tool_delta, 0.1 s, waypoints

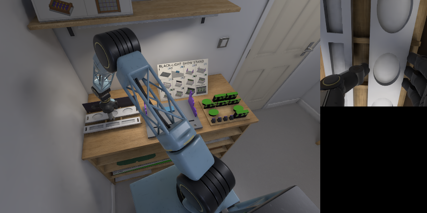R -352 875 639, 0 100 2, -23 -2 97, 68, tips 0 -19 177, 30 72 178, 0 72 177, -30 72 177. Base. Camera 1779, 0 77 64, 100 0 0

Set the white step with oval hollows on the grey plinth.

R485402419499500500486t500531485i500480502m500480502r500480502 B500500500
